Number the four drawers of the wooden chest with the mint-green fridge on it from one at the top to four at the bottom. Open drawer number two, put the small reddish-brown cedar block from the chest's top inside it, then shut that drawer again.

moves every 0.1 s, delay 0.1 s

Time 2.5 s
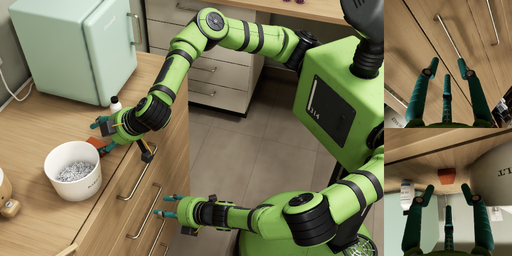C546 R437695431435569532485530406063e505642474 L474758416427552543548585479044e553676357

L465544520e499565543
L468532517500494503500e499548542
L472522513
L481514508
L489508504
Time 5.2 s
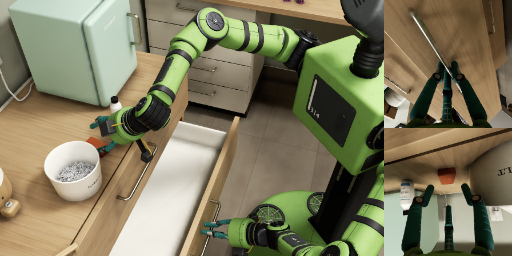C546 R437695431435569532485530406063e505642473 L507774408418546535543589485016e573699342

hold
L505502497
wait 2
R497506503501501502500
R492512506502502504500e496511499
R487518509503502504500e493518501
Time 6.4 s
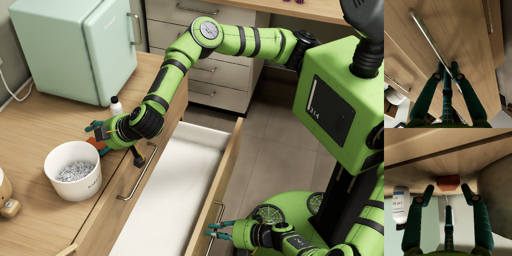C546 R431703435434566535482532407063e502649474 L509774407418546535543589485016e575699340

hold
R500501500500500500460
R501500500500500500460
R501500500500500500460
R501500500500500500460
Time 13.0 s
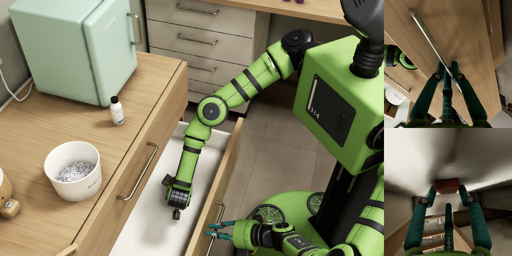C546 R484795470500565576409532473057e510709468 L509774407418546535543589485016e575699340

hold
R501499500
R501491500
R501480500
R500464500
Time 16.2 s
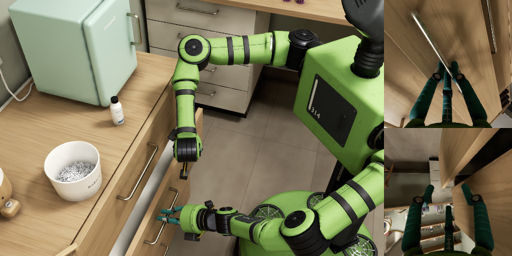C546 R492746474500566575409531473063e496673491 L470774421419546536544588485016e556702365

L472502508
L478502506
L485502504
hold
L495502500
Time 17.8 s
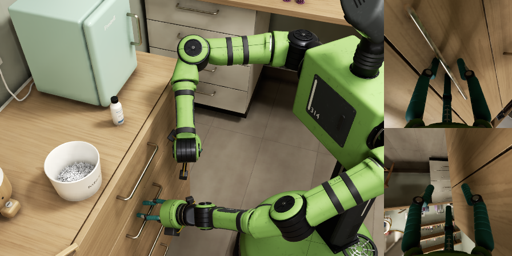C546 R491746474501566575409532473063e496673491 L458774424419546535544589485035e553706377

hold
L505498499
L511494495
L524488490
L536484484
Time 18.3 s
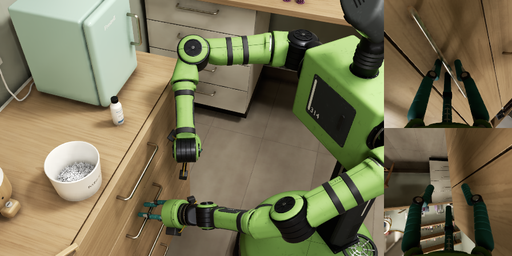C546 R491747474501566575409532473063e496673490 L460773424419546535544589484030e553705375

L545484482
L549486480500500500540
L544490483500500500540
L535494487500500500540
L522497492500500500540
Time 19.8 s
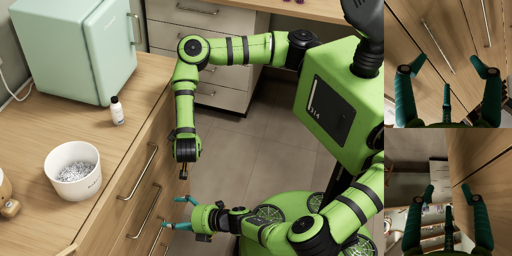C546 R491747474500566575409532473063e496673490 L481767415419546535544589484091e558693355

done
